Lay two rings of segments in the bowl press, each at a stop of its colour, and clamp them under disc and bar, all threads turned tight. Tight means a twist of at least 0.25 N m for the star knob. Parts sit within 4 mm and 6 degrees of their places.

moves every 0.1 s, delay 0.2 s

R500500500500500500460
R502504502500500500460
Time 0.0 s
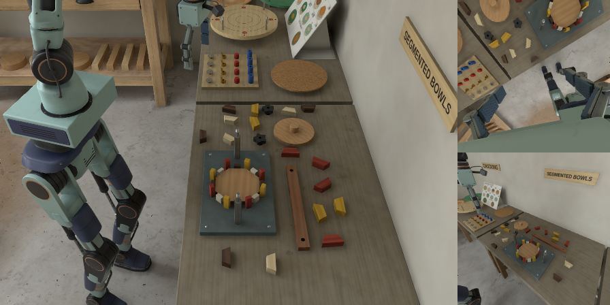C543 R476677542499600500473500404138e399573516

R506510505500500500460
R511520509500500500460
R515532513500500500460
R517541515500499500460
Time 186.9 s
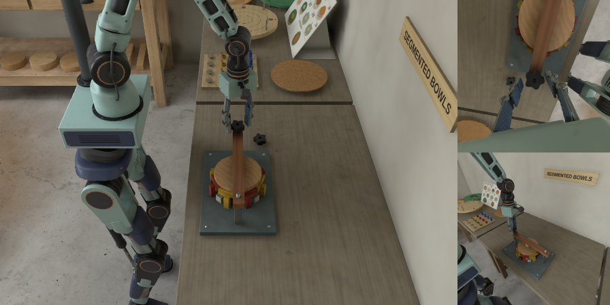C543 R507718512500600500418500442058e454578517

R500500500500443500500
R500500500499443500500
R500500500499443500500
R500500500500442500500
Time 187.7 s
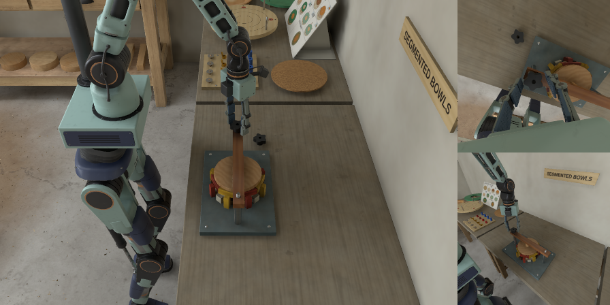C543 R507718512500600500568500427058e454578508

R500500500499443500500
R500500500500443500500
R500500500500446500500
R500500500500450500500
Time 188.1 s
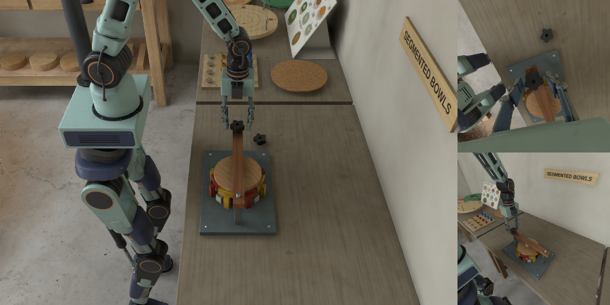C543 R507718512500600500600500505058e454578503

R500500500500460500500
R500500500500471500473
R500500500500484500500
hold
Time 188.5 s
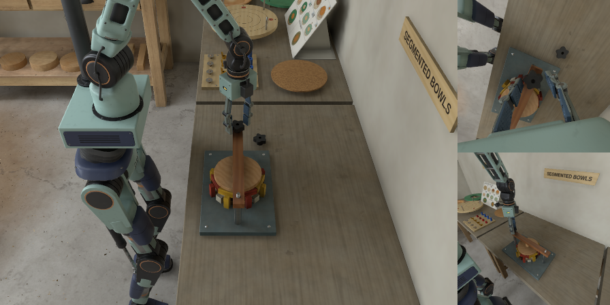C543 R507718512500600500575500567058e455578499

hold
hold
hold
R500500500500502500500
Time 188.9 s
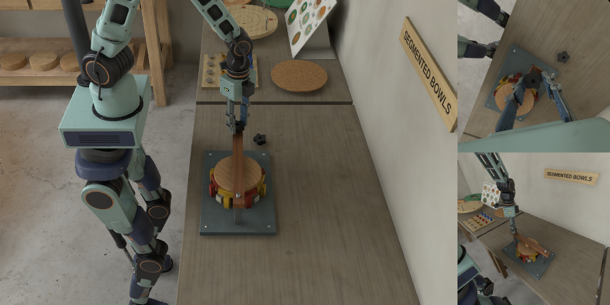C543 R507718512500600500568500573042e455578498

R500500500500510500500
R500500500500520500500
R500500500500532500500
R500500500500542500500
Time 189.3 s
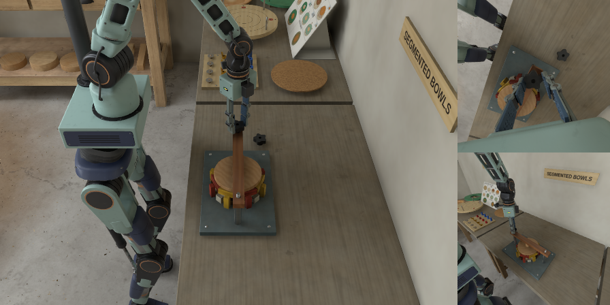C543 R507718512500600500578500562042e455578499

R500500500500549500500
R500500500501553500500
R500500500501555500500
R500500500501556500500
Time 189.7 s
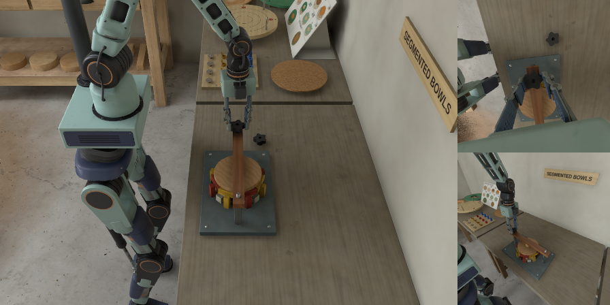C543 R507718512500600500600500506042e454578502

R500500500501555500500
R500500500501556500500
R500500500501556500500
R500500500501556500500
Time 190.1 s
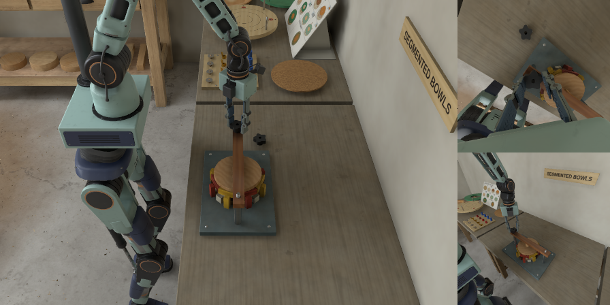C543 R507718512500600500572500431042e454578506

R500501500501555500500
R500501500501556499500
R500501500501556499500
R500501500501555500500
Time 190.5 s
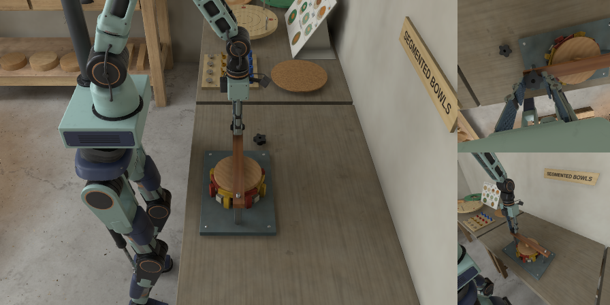C543 R506718512500600500496500400042e454578510

R500501500501556500500
R500501501501556499500
R500501501501556499500
R500501501501556499500
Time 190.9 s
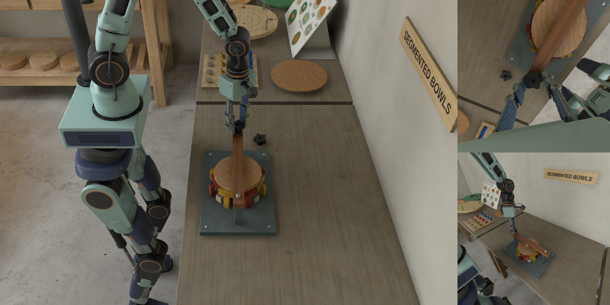C543 R506718512500600499423499436042e454578515

R500501501501556499500
R500501501501556499500
R500501501501556499500
R500501501501555499500
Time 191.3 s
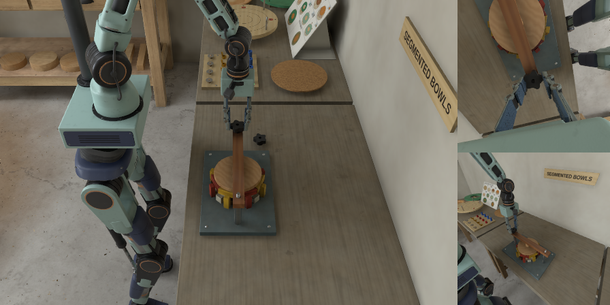C543 R506718512499600499401499514042e454578520

R500501501501555499500e499503517
R499501501500555500500
R499501501500552500500
R499501501500547500500
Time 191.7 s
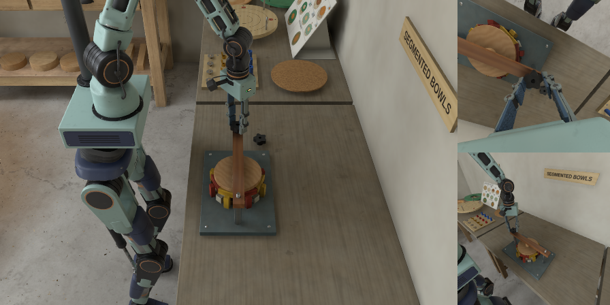C543 R507718512500600500444500583042e453580526

R499501502500537500500
R499501502500525500500
R499501502500513500500
hold
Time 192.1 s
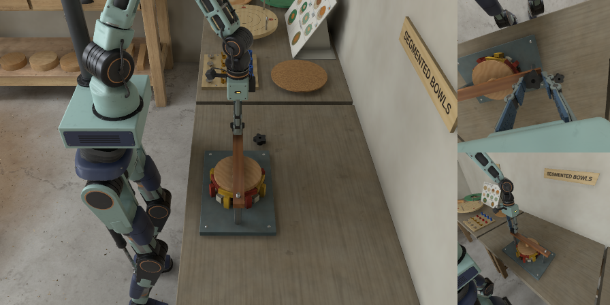C543 R507718512500600500504500600042e453581533

hold
R499501502500500500516
hold
hold
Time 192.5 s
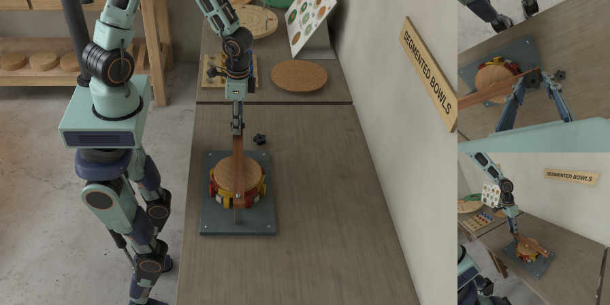C543 R507718512500600500512500599042e453582534

hold
R500500499500497500500
R501500499500489500500
R502499498500478500500
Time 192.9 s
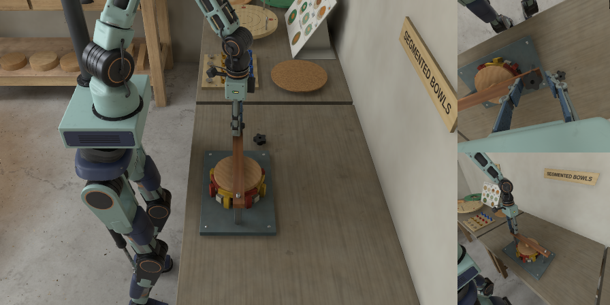C543 R507718513500600500511500599058e453582534

R501499499500464500500
R500499499500454500500
R500500499500447500500
R500500500500444500500
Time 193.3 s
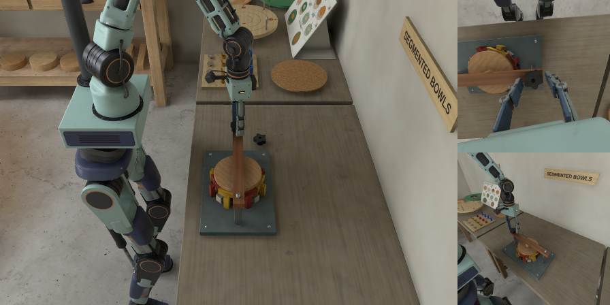C543 R507718512500600500471500596058e454581531

R500500500500443500500
R500499500500443500500
R500500500499442499500
R500500500499443499500
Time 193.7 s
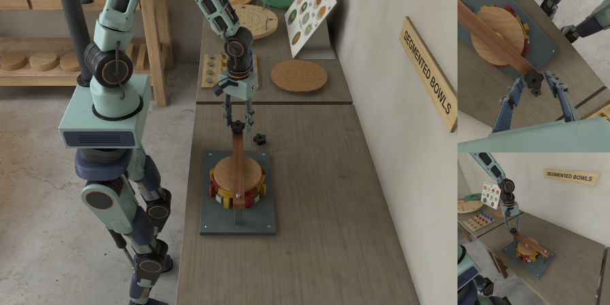C543 R507718512500600500410500543058e454579524

R500500500500443500500
R500500499500444500500
R500500499500442500500
R500500500499442500500
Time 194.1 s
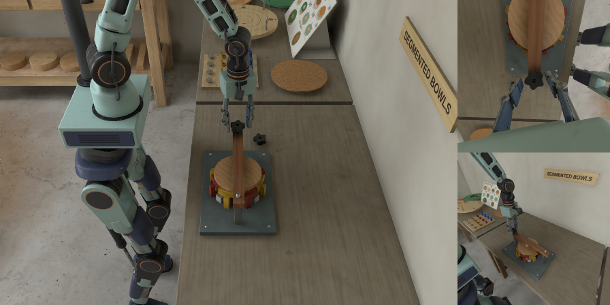C543 R507718512500600500409500459058e454578518

R501500500499443500500
R500500500500443500500
R500499500500443500500
R500500500499444500500
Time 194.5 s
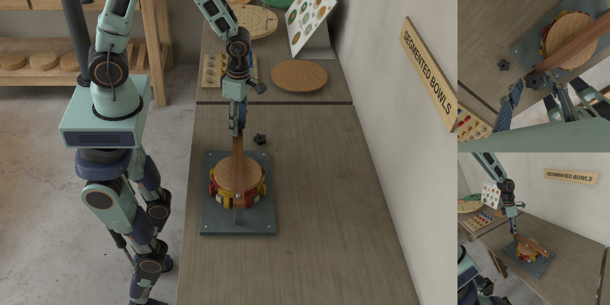C543 R507718512500600500483500402058e454578512

R500500500499443500500
R500500500500443500500
R500500499500444500500
R500500499499444500500
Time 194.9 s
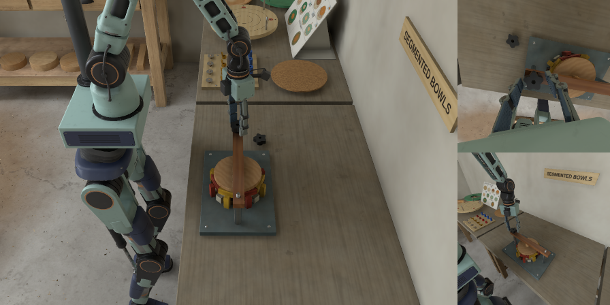C543 R507718512500600500554500416058e454578509

R500500500499446500500
R500500500500448500500
R500500500500459500500
R500500500500470500473
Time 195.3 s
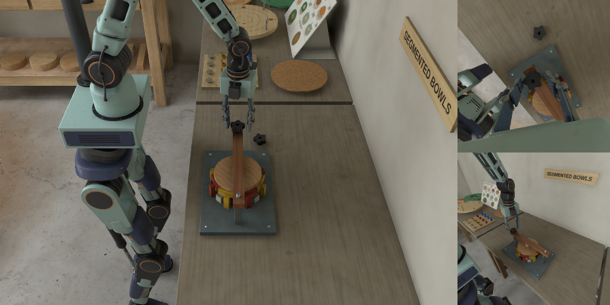C543 R507718512500600500599500483058e454578504

R500500500500485500500
R500500500500496500500
hold
R501500501500500500500
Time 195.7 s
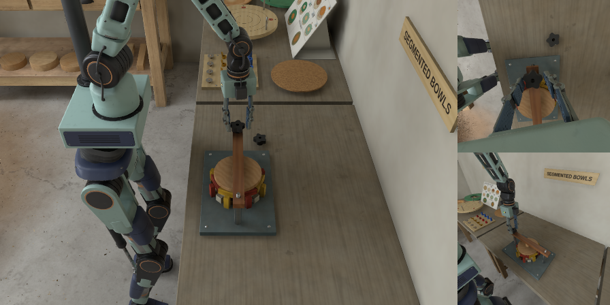C543 R507718512500600500598500520046e454578501

hold
R501500501500502500500
R501500501500510500500
R501500500500519500500
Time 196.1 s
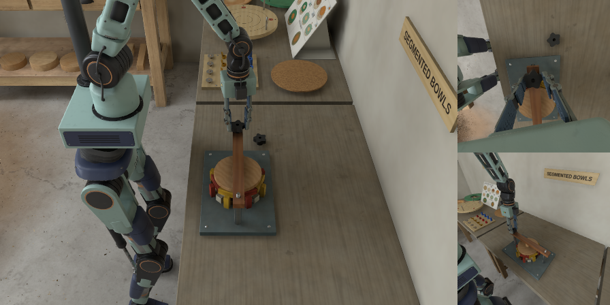C543 R507718512500600500598500520042e455578501

R501500500500531500500
R501500500500543500500
R501500500501550500500
R501500500501554500500
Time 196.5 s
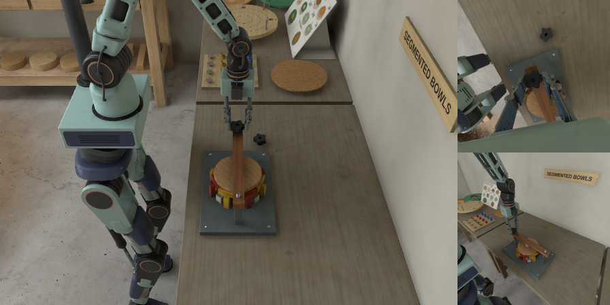C543 R507718512500600500599500485042e454578503

R501500500500555500500
R502500500501555500500
R502500500501556500500
R502500500501556500500
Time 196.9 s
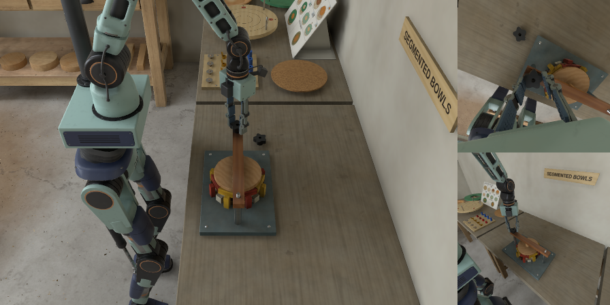C543 R506718512500600500559500419042e454578507

R502500500501556499500
R502501499501556499500
R502501499501556499500
R502501499501556499500
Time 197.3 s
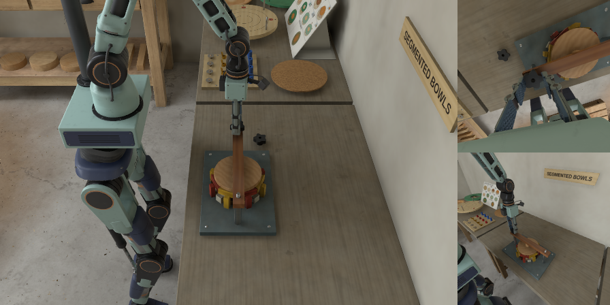C543 R506718512500600499481499402042e454578511

R501501499501556499500
R501501499501557499500
R501501499501556499500
R501501499501555499500
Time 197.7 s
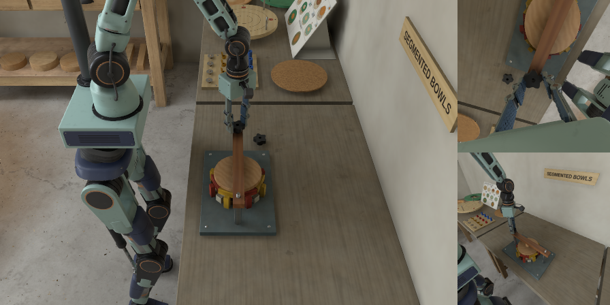C543 R506718512499600499415499448042e454578516

R500501499501555499500
R500501499500556499500
R500501499500556499500
R500501499500556499500
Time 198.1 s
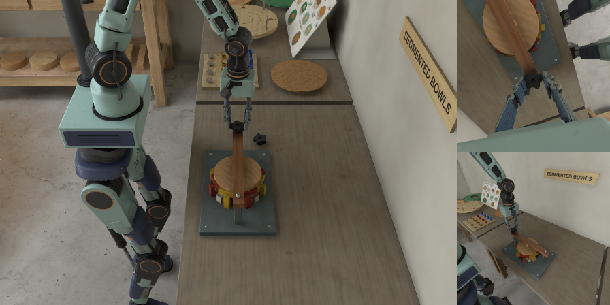C543 R507718512499600500403499526042e454579521

R499501500500557500500
R499501500500555500500
R499501500500553500500
R499501500500547500500
